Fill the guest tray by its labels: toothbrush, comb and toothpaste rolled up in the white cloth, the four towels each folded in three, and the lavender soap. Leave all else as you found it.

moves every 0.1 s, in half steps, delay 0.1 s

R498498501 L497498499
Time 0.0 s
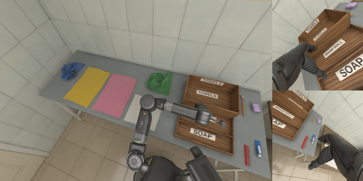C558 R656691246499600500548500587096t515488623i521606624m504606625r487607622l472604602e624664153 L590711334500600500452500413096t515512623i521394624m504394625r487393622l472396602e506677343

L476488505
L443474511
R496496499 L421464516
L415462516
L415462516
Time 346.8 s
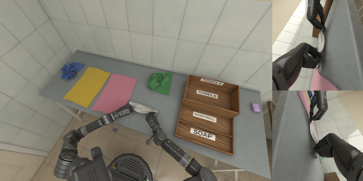C558 R512741346523570568433461564000t515550622i523552626m503551626r488547622l473549610e573712243 L469741363527569567408539497000t516453621i524443625m505447624r487450622l472447609e362736306

R500510500 L499510498
R501510497 L499510498
L499506498
R499500498
hold
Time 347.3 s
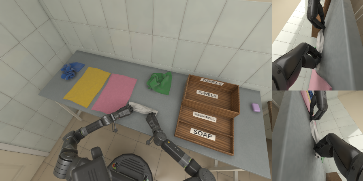C558 R513743346523570568433461563000t515550622i523552626m503551627r488547622l473549610e573713242 L469744363527569567408539497000t516453621i524443625m505447624r487450622l472447609e362736305

hold
R501496497 L498494501
R503492497t504521489i497483493m502491495r500501500l500501500 L496492501t502482491i496514494m500504498r500498500l500499500
R501488491498500501500t502504497i498496498m501499497r500507500l499505500 L492488496498500501500t500500499i497503498m499496500r500492500l500494500
R498486486496500501500t501494501i499498498m501500498r500505500l498507501 L490488488494500502500t499509503i498500500m499495502
R497486482495500504500t501486502i502501498m500507499r500507500l500509500 L491486484494500502500t500518503i499493500m500489502r500488500l500490500
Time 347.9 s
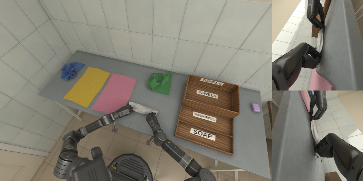C558 R513742345523571567433461564000t515548622i520555627m504552626r488550622l472552609e574711242 L468742363527570566408539496000t515453621i521443625m504445624r487445622l472444609e361735305

R495486483495500504500t501490503i500499499m500503500r500503500l501503499 L491486484494500502500t501515504i500496501m500494502r500496500l500495500
R495486485494500502500t501485502i500505500m500509500r500507500l500507500 L491486484494500502500t500513501i500492500m500492500r500493500l500493500
R497488484494500502500t500496500i500503500m500503500r500504500l500503500 L490488487494500502500t500503500i500499500m500499500r500499500l500497500
R497488484494500502500t500493499i500508500m500507500r500508500l500507500 L491486486494500502500t500505500i500494500m500494500r500493500l500493500
R497486484494502502500t500501499i500503500m500501500r500502500l501502499 L492486488494500502500t500501500i500498500m500499500r500498500l500497500
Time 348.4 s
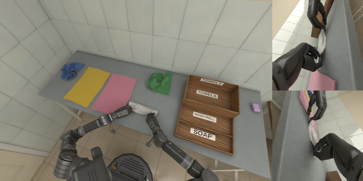C558 R512739341521574563434463566010t515533625i521557625m504559625r488558622l472561610e576708241 L465740359526574562407537494020t515471624i521436625m504436625r487436622l472434609e359733306

R501482491490510507500t500495500i500507500m500506500r500507500l500507500 L492484496488492502500t500506500i500493500m500493500r500493500l500493500
R506480500486516515500t500498500i500503500m500502500r500503500l500503500 L494480506479484500500t500501500i500499500m500499500r500499500l500498500
R508478506483520518500t500492500i500508500m500507500r500508500l500508500 L495478510477480499500t500507500i500494500m500494500r500494500l500494500
R511480507482520516500t500498500i500502500m500502500r500502500l500502500 L493480511477480499500t500502500i500499500m500499500r500498500l500499500
R511478507482520516500t500493500i500506500m500507500r500506500l500507500e501480525 L493480511475480499500t500507500i500494500m500494500r500493500l500494500
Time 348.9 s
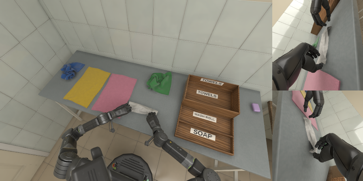C558 R513736339520582553445465576021t515529624i521565625m504565625r487565622l472567609e576706243 L463736359520582554408535481030t515475625i521431625m504431626r487431622l472428610e362733309

R510478505482520516500t500498500i500502500m500502500r500502500l500502500 L493478511475480501500t500501500i500499500m500499500r500499500l500499500
R510480505482520516500t500493500i500507500m500507500r500507500l500507500 L493478511477480501500t500506500i500494500m500494500r500494500l500494500
R510480505482520516500t500498500i500502500m500502500r500502500l500502500 L493478513477480501500t500501500i500499500m500499500r500499500l500499500
R510480505484520515500t500493500i500507500m500507500r500507500l500507500 L493480511477480499500t500506500i500494500m500494500r500494500l500494500
R510478505484520515500t500498500i500502500m500502500r500502500l500502500 L493480511477478499500t500501500i500499500m500499500r500499500l500499500
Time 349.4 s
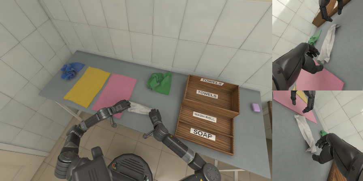C558 R516731341515592535465472589035t515522624i521572625m504572625r487573622l472575609e576701249 L461731361512592537414528457042t515482625i521425625m504425626r487424622l472422610e370732315

R512480505482520516500t500493500i500507500m500507500r500507500l500507500 L493480511475480501500t500506500i500494500m500494500r500494500l500494500
R509480503484520515500t500493500i500507500m500507500r500507500l501506500 L495480510477482501500
R507488502490512509500t500493500 L495486506487488500500
Rl500503500
R499496496
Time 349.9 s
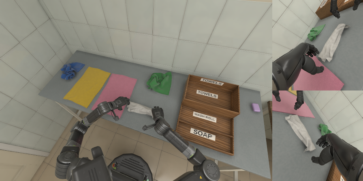C558 R518727342507598520484482597052t515513624i521581625m504581625r487581622l473583609e575699254 L460727364507598520423518439054t515487625i521419625m504419626r487418622l472416610e376729321

L497498499500500500500
hold
R497498503500502500500t500499500i500501500m500501500r500501500l500501500 L494498500
R486500515499510503500 L473494506498496501500
R472500525495518504500t500498500i500502500m500502500r500502500l500502500 L450488514497492499500
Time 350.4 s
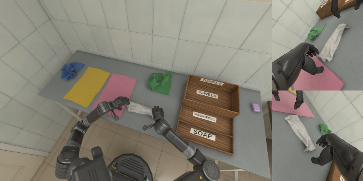C558 R518727342507598519485482597056t515512624i521582625m504583625r487583622l472585609e574699256 L459727364507598520423518438054t515488625i521419625m504418626r487418622l472416610e375729320

R466500532493522504500t500498500i500502500r500502500 L439484519496492499500
R465500534495522506500t500497500i500502500m500502500r500502500l500502500 L435482520496492499500
R468500531495522506500i500502500m500502500r500502500 L436484518496490499500
R470500530495522504500t500498500i500502500r500502500l501502500e460498554 L438484517496490501500
R468500531495522504500t500498500i500502500m500502500r500503500e458496553 L438484517496490501500
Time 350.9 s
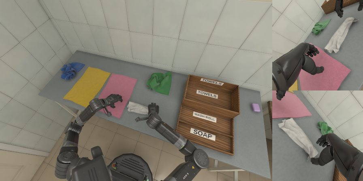C558 R510728350505599513503486599061t515509624i521585625m504585625r487585622l472588609e566701268 L444724368506598517428516432055t515488625i521419625m504418626r487418622l472416610e366726319

R468500533495522506500t500498500i500502500m500502500l500502500e455498552 L436482518496490499500
R468500531494522506500t500497500i500503500m501503500r500502500 L436484518496492499500
R470500530495522506500i500502500 L438484517496492501500
R474506525495518504500m500501500r500501500l500502499 L440482516496492501500
R479514519495512504500 L442482514496492501500
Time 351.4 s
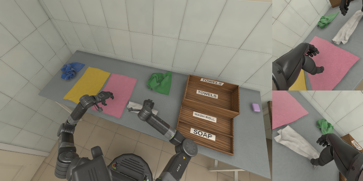C558 R501728359503600507526493596067t515506624i521588625m504588625r487588622l472588609e552701283 L426720374505599513435513425055t515488625i521419625m504418626r487418622l472416610e354720315

R483516518497510503500 L440482515496492501500
R482518516496510501500 L441482512496492501500
R482518516496508501500 L441480512496492501500
R482516516496508501500 L445482513496492501500
R490516509 L466488506
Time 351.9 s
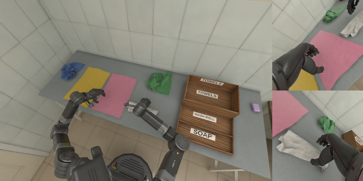C558 R496733364501600502534498594068t515505624i521588625m504588625r487589622l473587610e545702287 L411716378504599510440510421055t515488625i521419625m504418626r487418622l472416610e347716312

R498516501 L490494501498498501500
R503516497501500502500 L501496497
R503514497
R501514497
R499516498
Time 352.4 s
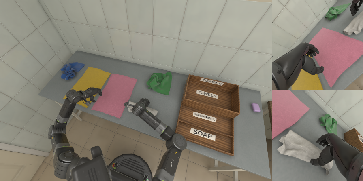C558 R495738365500600501536499593068t515505624i521588625m504588625r487589622l473587610e543705287 L406715379503600508442509419055t515488625i521419625m504418626r487418622l472416610e345714312

R499516498
R501514497
R501514497
R501514497
R501510497
